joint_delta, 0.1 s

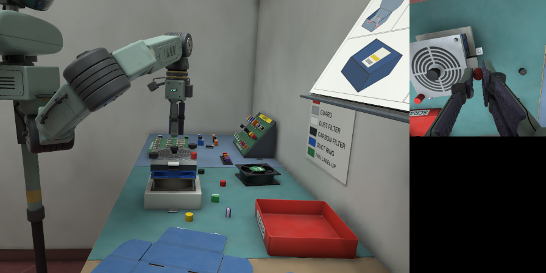R joints 57 113 -62 118 -55 102 -100, 569 62 185, -1 0 -100, 15 99 0, 13. Torso joints 566. Base. Camera 592 -880 366, 7 98 -21, 100 -6 3

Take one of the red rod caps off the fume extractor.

R435518429436463466554494 B500500500
